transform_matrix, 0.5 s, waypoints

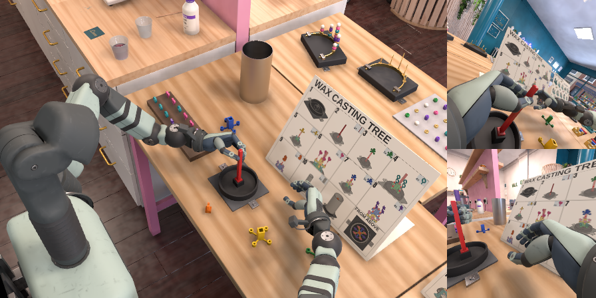R 618 20 75, -16 84 -52, 86 38 34, 28, tips 13 19 104, 18 60 105, 3 59 105, -10 60 102. L 543 164 132, 4 -100 -1, -99 -4 -10, 3, tips 15 -30 105, 15 -46 105, 2 -45 105, -11 -44 102. Base. Camera 65 -477 1093, 36 54 -76, 84 -54 1
right matrix: -0.478 0.863 -0.164 0.618 0.392 0.377 0.839 0.020 0.786 0.337 -0.519 0.075; gripper: 0.028; thumb: 0.013 0.019 0.104; index: 0.018 0.060 0.105; middle: 0.003 0.059 0.105; ring: -0.010 0.060 0.102
left matrix: -0.096 -0.994 0.045 0.543 -0.016 -0.043 -0.999 0.164 0.995 -0.097 -0.012 0.132; gripper: 0.003; thumb: 0.015 -0.030 0.105; index: 0.015 -0.046 0.105; middle: 0.002 -0.045 0.105; ring: -0.011 -0.044 0.102
base: 0.000 0.000 0.000

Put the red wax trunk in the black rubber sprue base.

right matrix: -0.479 0.862 -0.164 0.617 0.392 0.377 0.839 0.020 0.786 0.338 -0.518 0.075; thumb: 0.013 0.018 0.104; index: 0.018 0.059 0.105
left matrix: -0.096 -0.994 0.045 0.543 -0.014 -0.044 -0.999 0.163 0.995 -0.097 -0.010 0.131; gripper: 0.004; thumb: 0.014 -0.030 0.105; index: 0.015 -0.047 0.105; middle: 0.002 -0.046 0.105; ring: -0.011 -0.045 0.102
